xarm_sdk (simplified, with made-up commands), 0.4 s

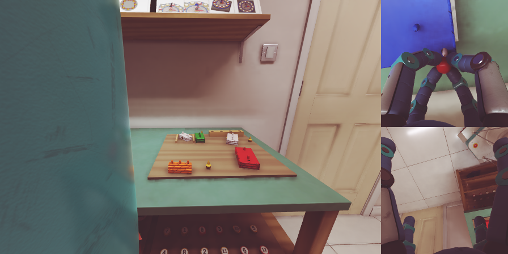R 273 -390 1247, 0 0 -100, 0 100 0, 126, tips 0 -73 123, 72 0 123, 0 72 123, -72 0 123. L -17 848 942, 0 -1 -100, -100 -8 0, 12, tips 0 13 123, 14 0 122, 0 -13 122, -12 0 123. Base. Head 60 16. Camera 124 81 1036, 49 83 -27, 86 -51 0
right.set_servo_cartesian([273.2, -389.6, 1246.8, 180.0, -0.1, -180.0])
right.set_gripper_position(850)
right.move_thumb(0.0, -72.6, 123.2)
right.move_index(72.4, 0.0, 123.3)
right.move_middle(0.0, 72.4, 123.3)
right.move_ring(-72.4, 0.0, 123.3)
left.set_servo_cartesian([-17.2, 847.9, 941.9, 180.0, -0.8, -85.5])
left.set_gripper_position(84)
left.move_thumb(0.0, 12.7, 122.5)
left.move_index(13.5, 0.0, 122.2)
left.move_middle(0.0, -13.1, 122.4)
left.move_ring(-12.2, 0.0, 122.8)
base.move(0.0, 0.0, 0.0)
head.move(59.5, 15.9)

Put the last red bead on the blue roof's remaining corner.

right.set_servo_cartesian([273.3, -389.6, 1246.7, 180.0, -0.1, -180.0])
right.move_ring(-72.3, 0.0, 123.3)
left.set_servo_cartesian([-17.4, 848.7, 931.2, 180.0, -0.8, -85.5])
left.set_gripper_position(3)
left.move_thumb(0.0, 1.9, 116.6)
left.move_index(-2.2, 0.0, 113.4)
left.move_middle(2.0, 1.9, 114.4)
left.move_ring(3.7, 0.0, 113.1)
base.move(0.3, 0.0, 0.0)
head.move(59.4, 16.0)
